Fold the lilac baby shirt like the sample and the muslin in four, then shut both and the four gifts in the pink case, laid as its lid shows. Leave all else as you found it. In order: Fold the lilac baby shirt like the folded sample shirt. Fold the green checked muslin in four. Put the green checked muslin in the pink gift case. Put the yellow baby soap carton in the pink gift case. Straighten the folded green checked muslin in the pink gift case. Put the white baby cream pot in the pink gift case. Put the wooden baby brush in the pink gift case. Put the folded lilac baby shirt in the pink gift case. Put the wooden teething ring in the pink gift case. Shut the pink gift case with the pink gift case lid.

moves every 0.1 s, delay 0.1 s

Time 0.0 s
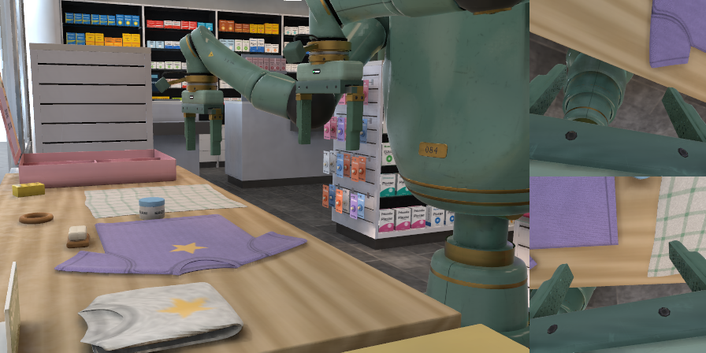C509 R467529536500600500446500584110e521502498 L525519464500600500448500585110e559464400

hold
R499494503500501500500 L501495500
R498487509500503501500 L501489500500501501500
R496476516499505502500e480475494 L500480500499502501500
R494467522499506502500e471461491 L501472500499503501500
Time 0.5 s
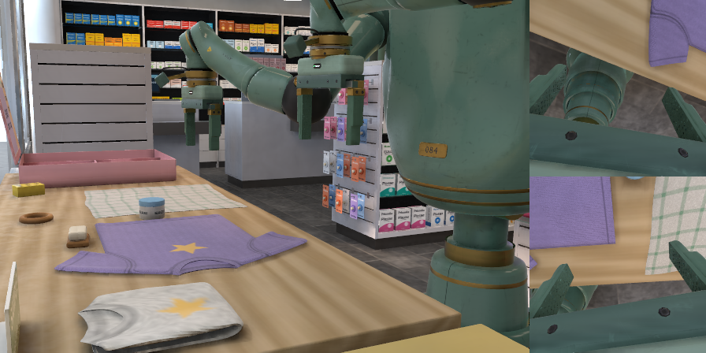C509 R466524540499600500450500586110e516497497 L525514464500600500449500586110e559461400

R492462525499507502500e468454495 L501466500499503502500
R492461526500508502500e469453500 L501466499499502502500
R492460527500508502500e471455505 L501465499499503502500
R492460527500508502500 L501466499499503501500
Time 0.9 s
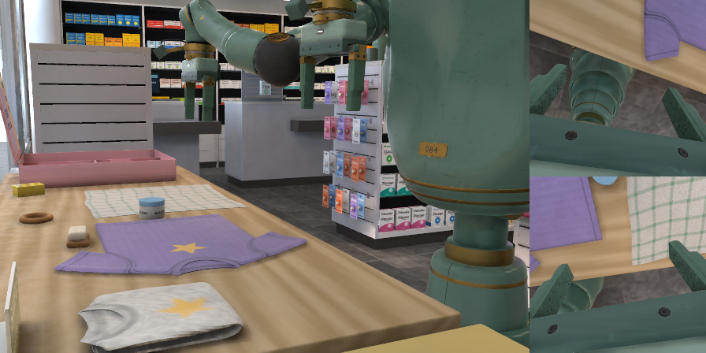C509 R463510549496600499458499591110e507482496 L525502463497600498452500588110e558453399

R492460527500508502500 L500466500500503501500
R492460527499507502500e478458516 L501466500500503501500
R492460527499507502500e480456517 L501466499499503501500e503477501
R493461527500508502500e483461520 L501466499499503502500e504477502
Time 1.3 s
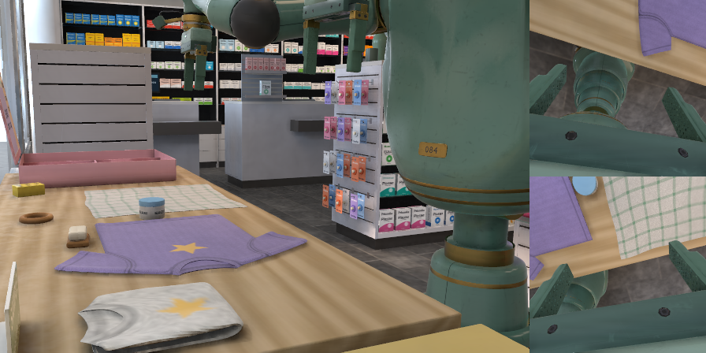C509 R459491562493600498469500595110e494460503 L525486463495600498456500590110e560439399

R492461527500508502500 L501466500499503502500e504475502
R492460527500508503500 L501466499499503502500e506474503
R492461527500508503500 L501466500499502501500e506477502
R492461527499507502500 L501466499499502501500
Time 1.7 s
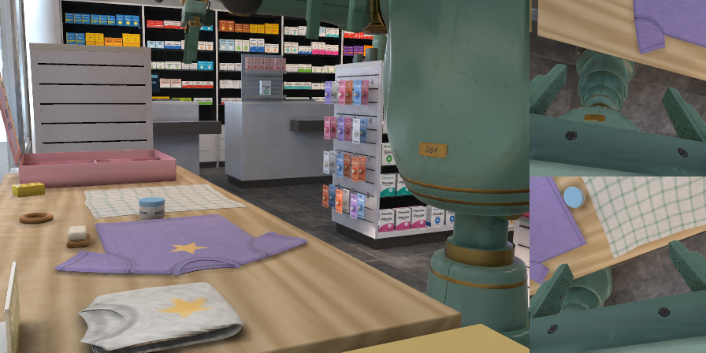C509 R455475573489599499481499598110e488446513 L526472463492600497460500592110e562429400

R492460527499507502500 L501465499499503502500
R493462527500508503500e497467527 L502467500499503502500
R493466524500507503500e501468524 L501470500499503501500
R495474518500505502500e501476520 L501478499
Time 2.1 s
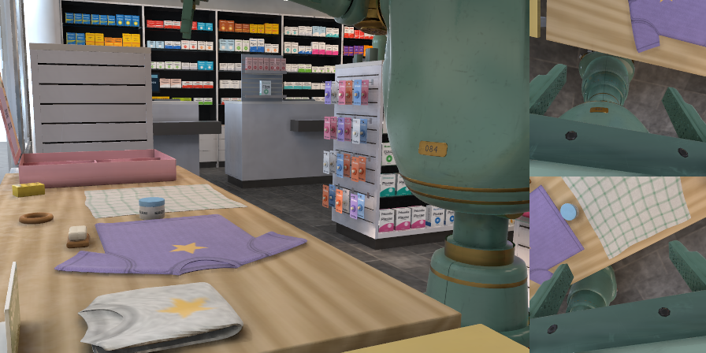C509 R452460583487599499490500600110e487435522 L526459462489599496463500593110e564421401

R497484511500503501500e500488514 L500487499500501500500
L500493499
R500498500
L501500500
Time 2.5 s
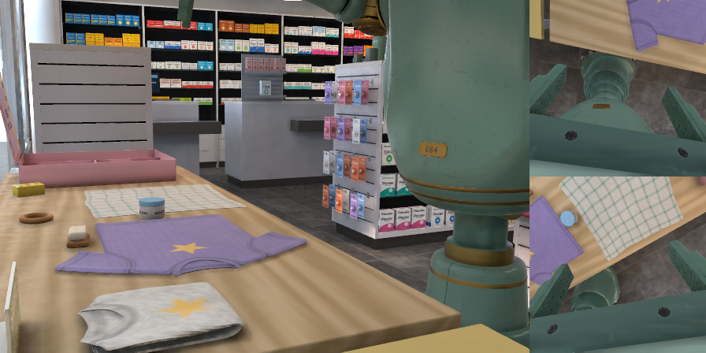C509 R451455587485599499494500600110e487428528 L526455462489599496465500594110e566417402

hold
hold
R500501506500501503500 L498502505500501500500
R499502513500503507500 L496505510500503499500
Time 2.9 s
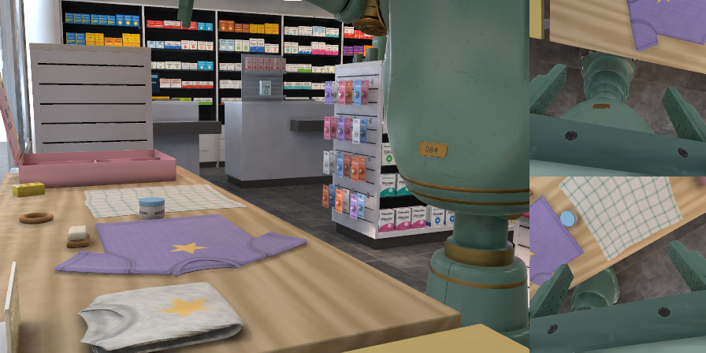C509 R451455587484599499494500600110e487429528 L525455463489599496465500594110e565417403

R499504522501505510500 L493508518500505498500
R499506528501505513500 L490511522501506497500e484512518
R499506530501506515500 L489512524501507497500e482514522
R499505530501506515500 L490511524501507497500e484513522
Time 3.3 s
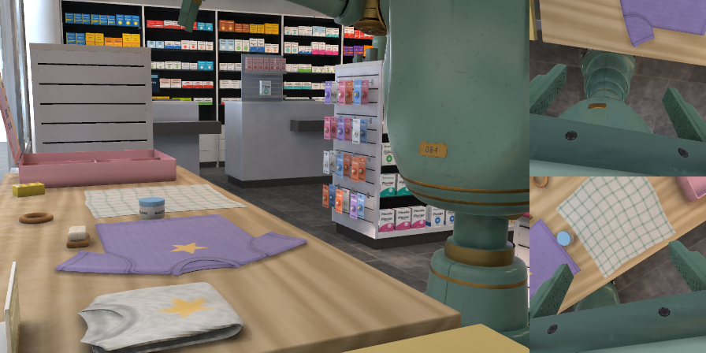C509 R450457598467594502502499600110e484435534 L521459471493600498473500596110e559421410

R499505530501506515500 L490511524501507497500e485513523
R500505530501506514500 L490512523501507498500
R500505530501506514500 L490512523501507498500
R500504529501506514500 L490511523501506497500
